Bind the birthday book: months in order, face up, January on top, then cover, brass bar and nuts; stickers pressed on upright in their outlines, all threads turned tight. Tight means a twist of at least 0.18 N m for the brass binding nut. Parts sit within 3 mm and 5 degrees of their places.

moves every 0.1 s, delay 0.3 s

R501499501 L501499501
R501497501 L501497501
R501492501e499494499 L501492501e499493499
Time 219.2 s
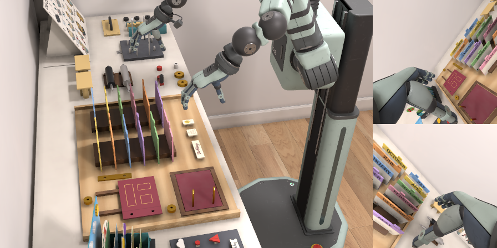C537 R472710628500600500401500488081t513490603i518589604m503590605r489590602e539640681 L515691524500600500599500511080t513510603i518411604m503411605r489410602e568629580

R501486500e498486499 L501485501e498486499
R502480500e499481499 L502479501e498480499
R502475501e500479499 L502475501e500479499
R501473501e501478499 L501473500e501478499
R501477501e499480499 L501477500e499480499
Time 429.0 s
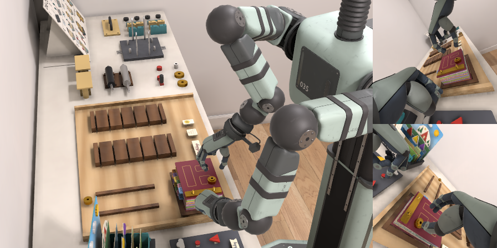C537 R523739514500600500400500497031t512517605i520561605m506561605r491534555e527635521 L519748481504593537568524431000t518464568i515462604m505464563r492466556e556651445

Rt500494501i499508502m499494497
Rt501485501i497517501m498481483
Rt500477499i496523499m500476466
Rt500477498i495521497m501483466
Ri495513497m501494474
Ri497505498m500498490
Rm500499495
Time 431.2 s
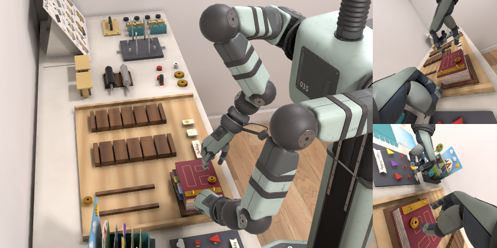C537 R522739516490599504425495434025t513514604i513566605m505537562r492534555e519636529 L519748481504593537568525431000t518464568i515462604m505464563r492466556e556651445

R502501503502484502500e463546595
R502500504502483502500m500500501e478555603
R501499505502483503500t500494501r500500501e495552595
R501498505502483503500i500502500e508540577
R502498503502482503500e513525557
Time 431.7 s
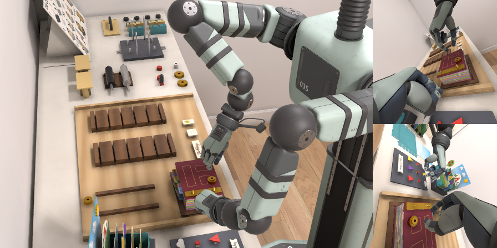C537 R523740516486599503446495416017t513519604i513560605m505537561r491534555e499654571 L519748481504593537568524431000t518464568i515462604m505464563r492466556e556651445

R502499501502481503500
R501499500501481504500
R502500501501482504500
R502500502500482504500
R502500502499481504500
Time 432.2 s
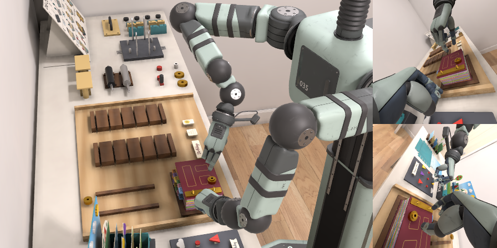C537 R522739518480598501476496403022t513515604i513563605m505537562r491534556e505667600 L519748481504593537568524431000t518464568i515462604m505464563r492466556e555651445

R502500502499481504500
R501501501499482505500
R501501501498483505500
R502501502497483505500
R502502502497483505500
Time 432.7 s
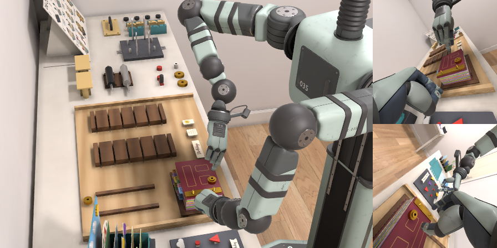C537 R522739518474596492511494401022t513515604i513563605m505537562r491534556e510668610 L519748481504593537568524431000t518464568i515462604m505464563r492466556e556651445

R502502502496483505500e507504509
R502502501496483505500
R502502501495483506500
R501502501494484506500
R501502501494484506500
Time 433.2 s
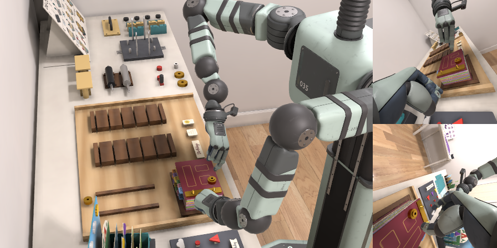C537 R522740519469592475545491411022t513515604i513563605m505537562r491534556e514670616 L519748481504593537568524431000t518464568i515462604m505464563r492466556e556651445

R501502501494484506500
R501502501494484506500
R502502501494484505500
R501502501495488504500
R501501500497492503500
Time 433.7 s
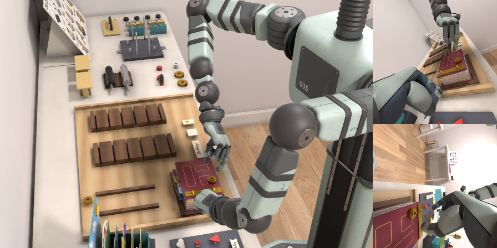C537 R522741519470584455571488431022t513515604i513563605m505537562r491534556e515670618 L519748481504593537568524431000t518464568i515462604m505464563r492466556e556651445

R503500497497493502500
R505500494497493502500e487487484
R503501498498494502500e481471477
R500501501498493503500e479460467 Le500500500
R499502503497492504500e478459455
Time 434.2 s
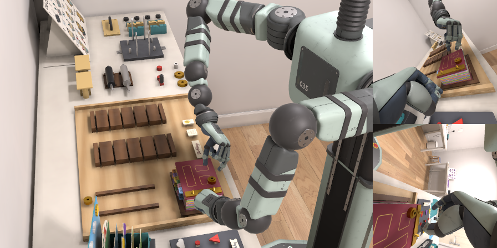C537 R524742518475579444583487445022t513515604i513563605m505537562r491534556e513668615 L519748481504593537568524431000t518464568i515462604m505464563r492466556e555651445

R499502504496490505500e480462446
R499502503495488505500e483469436
R499502502495486505500e487480425
R500502501494485506500e493492423
R501502500494484506500e499504427
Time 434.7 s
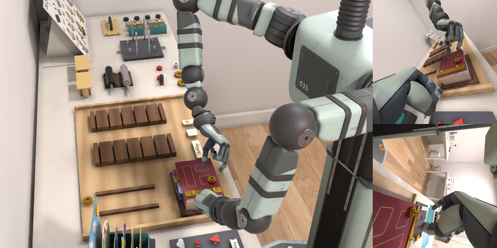C537 R523743518480573435592491462022t513515604i513563605m505537562r491534556e503648590 L519748481504593537568524431000t518464568i515462604m505464563r492466556e555651445

R501502500493484506500e504513433
R501502500493484506500e508522439
R502501499495488504500e508519458
hold
hold
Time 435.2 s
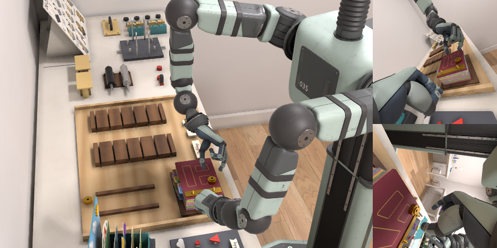C537 R522744519492565424599498488022t513515604i513563605m505537562r491534556e503650551 L519748481504593537568524431000t518464568i515462604m505464563r492466556e555651445

hold
R501507501499500500500
R500515501
R500515500
R500511500
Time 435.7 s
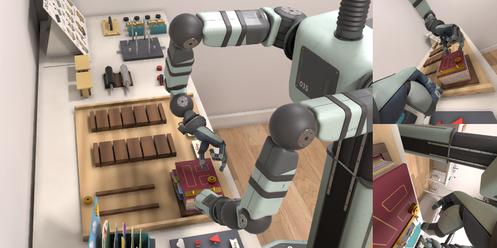C537 R523744518496562422600500495022t513515604i513563605m505537562r491534556e504654548 L519748481504593537568524431000t518464568i515462604m505464563r492466556e555651445

R501508500
R502508500
R502508500
R501507500
R501504500
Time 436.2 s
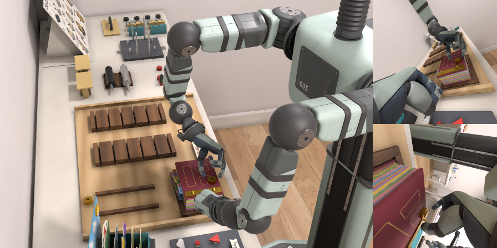C537 R522752518497562421600500495022t513515604i513563605m505537562r491534556e503660549 L519748481504593537568524431000t518464568i515462604m505464563r492466556e555651445

hold
hold
Rt500502500i500499500
Rt500506500i500496500
hold
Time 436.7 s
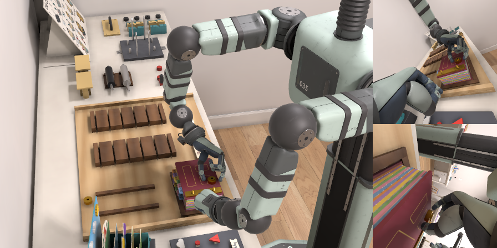C537 R522754518497562421600500495022t513515604i513563605m505537562r491534556e503662549 L519748481504593537568524431000t518464568i515462604m505464563r492466556e555651445

Rt500505500i500496500
Rt500504500i500496500
Rt500504500i500496500
Rt500504500i500496500
Rt500499500i500499500
Rt501506498i501493498r500500499
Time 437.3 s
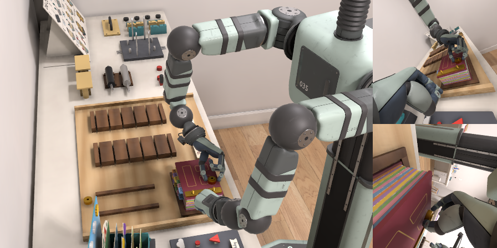C537 R522754518497562421600500495013t513522604i513558605m505537562r491534556e503662549 L519748481504593537568524431000t518464568i515463604m505464563r492466556e555651445

Rt501514496i502486496m500500497r500500497
R501499500t502520494i503482494
R501494500
R501488501t501518494i502483494m500500497r500500498
R501485501i501482494r500500498
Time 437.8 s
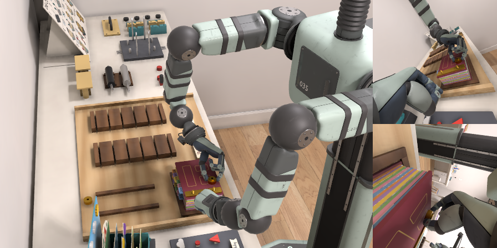C537 R522754518497562421600500495008t513525604i514555605m505537560r491534553e503662549 L519748481504593537568524431000t518464568i515462604m505464563r492466556e555651445

R501484500t502518494m500500497r500500498
R500481501500502497500m500500497r500500498
R499480502500504492500e496486518
R498486503501505488500m500500498r500501498e492494534
R497494503501506485500e491505541
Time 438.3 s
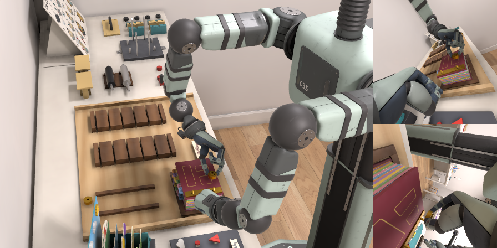C537 R522745519497562422600497493007t513525604i513554605m506537556r491534550e503655549 L519748481504593537568525431000t518464568i515463604m505464563r492466556e555651445

R496498504501507483500m500501498r500501498e493511538
R496499504501508483500e495517534
R497499503501508483500e497519533
R498499503501508483500r500501499
R497499503502507483500e501520526
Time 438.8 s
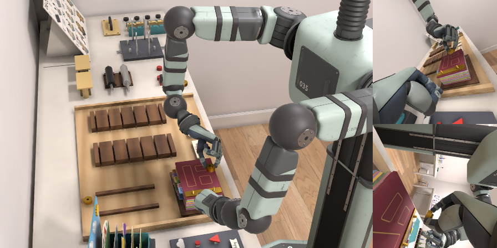C537 R520743520505563423594471482008t513526604i513554605m506537553r491535548e499657568 L519748481504593537568524431000t518464568i515462604m505464563r492466556e555651445

R497500503502507483500e503520530
R497499503501508483500
R497498504501508484500e506520527
R498499504501508484500
R498499503501507483500e508522521
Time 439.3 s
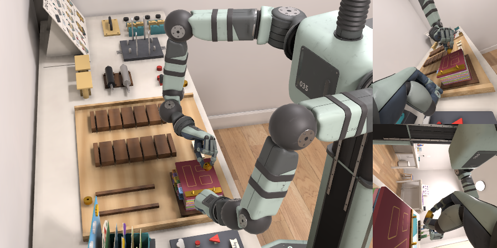C537 R518742522515562423576443469008t513525604i513554605m506538553r491536547e500667584 L519748481504593537568524431000t518464568i515463604m505464563r492466556e555651445

R497499502501507483500t501515495i502486495e510522522
R497500503501508484500t501509497i502491497
R498500503501508484500t500507498i501493498
R498499503501508483500
R498499503501507483500e512517516
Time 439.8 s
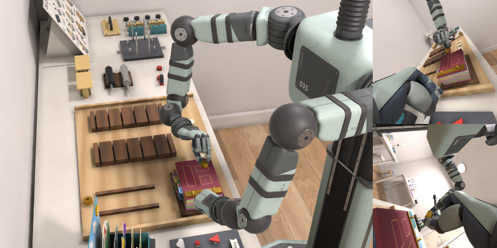C537 R516742524524557422547423457009t513525604i513554605m506538553r491536547e505678596 L519748481504593537568524431000t518464568i515463604m505464563r492466556e555651445

R498500503501507483500
R498500503502508483500
R498500503502508484500
R499500503501507484500
R499501503501508483500
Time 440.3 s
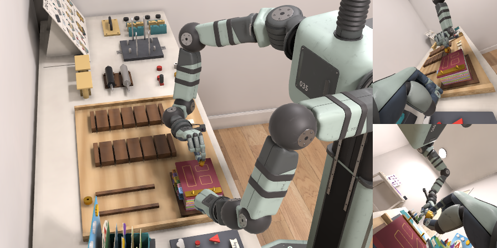C537 R514742526530552420516414451009t513524604i513554605m506538553r491536547e510686603 L519748481504593537568524431000t518464568i515463604m505464563r492466556e555651445

R499501503501508483500e512511511
R499501503501507483500
R500501504501507483500e511508511
R500502503501508484500
R500502504502508484500
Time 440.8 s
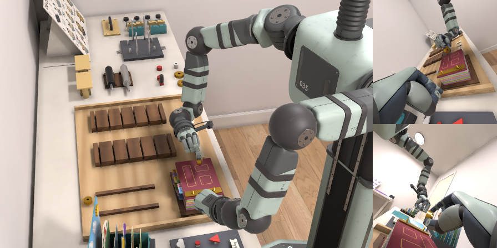C537 R513743528534543416482416449009t512524604i513554605m506538553r491536547e516692608 L519748481504593537568524431000t518464568i515463604m505464563r492466556e555651445

R500501503502507483500
R500502503501507483500
R500502504501508484500
R500502504501508484500
R500502503501507483500
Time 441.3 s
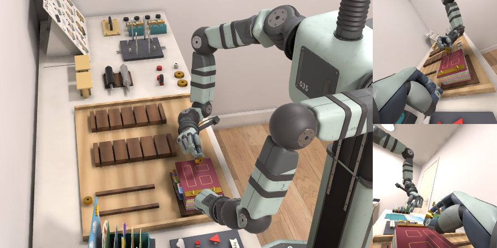C537 R512744530535534413449429452009t512524604i513554605m506538553r491536547e520694613 L519748481504593537568524431000t518464568i515463604m505464563r492466556e556651445

R500502503502507483500
R500502504502508484500
R500502504501508484500
R500502504501507484500
R500502504502507483500
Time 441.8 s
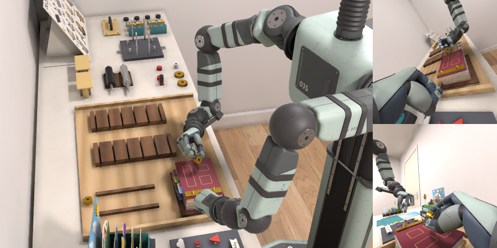C537 R511745532532526409423450459009t512524604i513554605m506538553r491536547e523694616 L519748481504593537568524431000t518464568i515463604m505464563r492466556e556651445

R501502503502507483500
R501502503501508483500
R501502504501508483500
R500502504502507484500
R500501503502507485500
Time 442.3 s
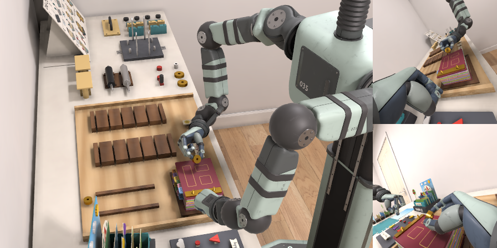C537 R510747534526519405407479470009t512524604i513555605m506538553r491536547e524692619 L519748481504593537568524431000t518464568i515462604m505464563r492466556e556651445

R501500502501504491500
R501500500500501497500
hold
hold
hold
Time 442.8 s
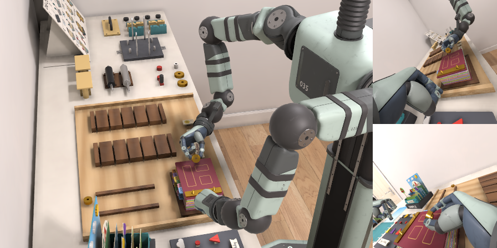C537 R510747535521516404402500479009t512524604i513555605m506538553r491536547e525689622 L519748481504593537568524431000t518464568i515462604m505464563r492466556e556651445

hold
R502499499
R502498499
hold
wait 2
R501505499e502505499
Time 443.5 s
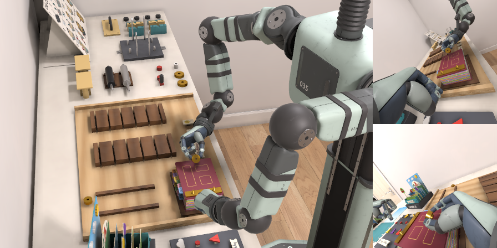C537 R510747535521516404402500479009t512524604i513555605m506538553r491536547e525689622 L519748481504593537568524431000t518464568i515463604m505464563r492466556e556651445

R501510499
R502510500
R501507499
R501505499
R502504499t501507498i501495499
R502502500t500502500i500498500
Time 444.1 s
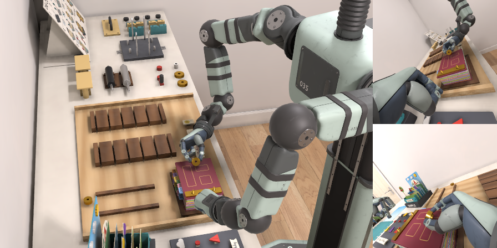C537 R510751535521516404402500479009t512524604i513555605m506538553r491536547e526693620 L519748481504593537568524431000t518464568i515463604m505464563r492466556e555651445

R501500500t500499500i500501500
hold
Rt500499500
Rt500499500i500501500
Rt500497500i500503500
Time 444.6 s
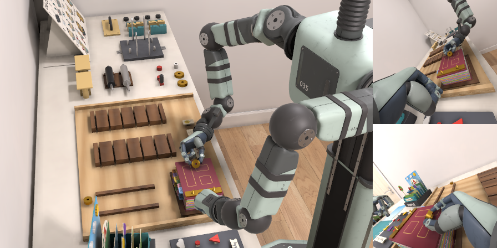C537 R510753535521516404402500479011t512523604i512556605m506538553r491536547e526694620 L519748481504593537568524431000t518464568i515463604m505464563r492466556e555651445

Rt500492500i500508500m500499503r500499502
Ri500507500m500499506r500499504
Ri500504500m500498506r500499504
Rt500498500m500500505r500499505
Rm500500504r500499504
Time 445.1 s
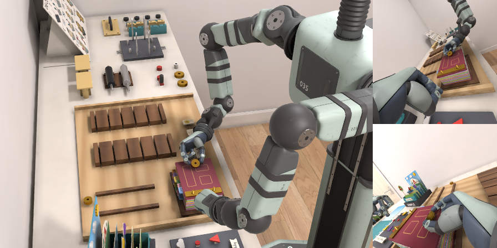C537 R510753535521516404402500479018t512518605i512561605m506537554r491536548e526694620 L519748481504593537568524431000t518464568i515463604m505464563r492466556e556651445

Rr500499504
Rm500500502
R501499501
R500496508
R498493516
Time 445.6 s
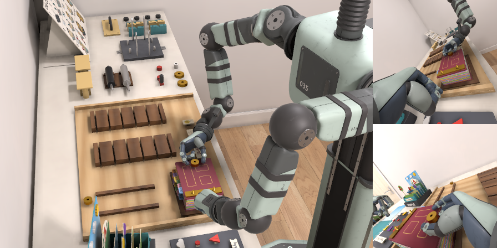C537 R510753535521516404402500479022t512515605i512563605m506536562r491534555e526694620 L519748481504593537568524431000t518464568i515463604m505464563r492466556e555651445

R497489518
R498486516
R499481509503498502500
R500478501507496504500
R500482497510494507500
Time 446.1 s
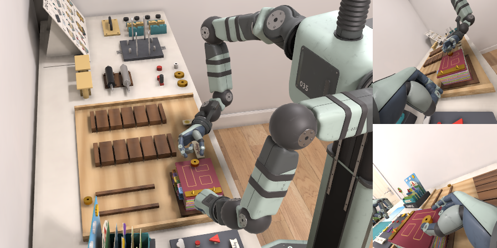C537 R508748542521516404402500479022t512515605i512563605m506536562r491534555e527688624 L519748481504593537568524431000t518464568i515463604m505464563r492466556e555651445

R501490496513492508500
R501494496514491509500
R501495496514491509500
R501495496514492508500
R501495495514492508500
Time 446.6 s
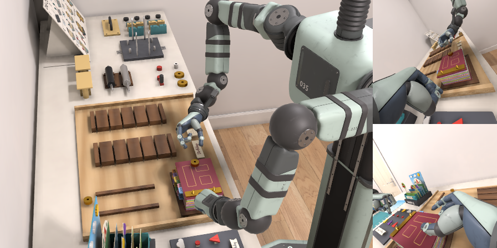C537 R508742541529540413407492465022t512515605i512563605m506536562r491534555e531675632 L519748481504593537568524431000t518464568i515463604m505464563r492466556e556651445

R501495495513491509500
R501496495513491509500
R501496495514491509500
R501496495514492508500
R502495495514492508500
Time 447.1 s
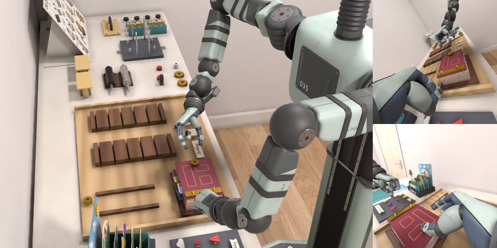C537 R508740539533565432415488448022t512515605i512563605m506536562r491534555e535669635 L519748481504593537568524431000t518464568i515463604m505464563r492466556e556651445

R502495495514491509500
R501496495514491509500
R502496494514492508500
R502496494514492508500
R502496494514491509500
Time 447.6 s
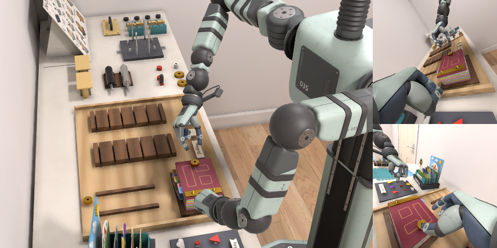C537 R508739538530584454425490434022t512515605i512563605m506536562r491534555e534667635 L519748481504593537568524431000t518464568i515463604m505464563r492466556e556651445

R502497494513491509500
R502497495512492508500
R502497497508495505500
hold
hold
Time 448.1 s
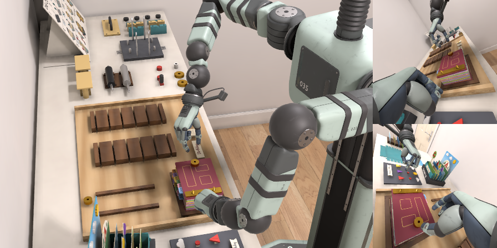C537 R508738536519596482438498421022t512515605i512563605m506536562r491534555e526666629 L519748481504593537568524431000t518464568i515463604m505464563r492466556e556651445

hold
Rt500499500i500502500m500500501
Rt500494501i501508501m499501510
Rt500485501i504517501m498511529
Rt501479499i505519500m499537540
